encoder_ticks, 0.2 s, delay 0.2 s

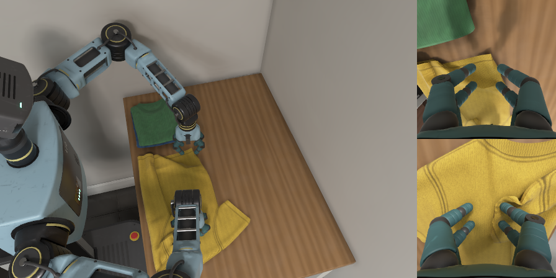R joints 102 35 -125 115 -92 61 79, 392 -121 20, 0 0 -100, -100 2 0, 44, tips 18 -30 131, 19 30 131, -19 30 131, -19 -30 131. L joints 100 43 -114 106 -88 72 49, 454 163 64, 0 0 -100, 98 -20 0, 35, tips 18 25 131, 19 -25 131, -19 -26 131, -19 25 131. Torso joints 667. Base. Camera 349 -473 1033, 15 55 -82, 97 -26 1
3213,2446,626,3359,996,2737,2943,44,18,-30,131,19,30,131,-19,30,131,-19,-30,131,3181,2532,753,3249,1052,2862,2611,35,18,25,131,19,-25,131,-19,-26,131,-19,25,131,667,0,0,2048

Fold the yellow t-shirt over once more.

3213,2446,626,3359,995,2737,2944,44,18,-30,131,19,30,131,-19,31,131,-19,-31,131,3159,2519,746,3227,1034,2841,2732,34,18,25,131,19,-25,131,-19,-26,132,-19,25,131,667,0,0,2048
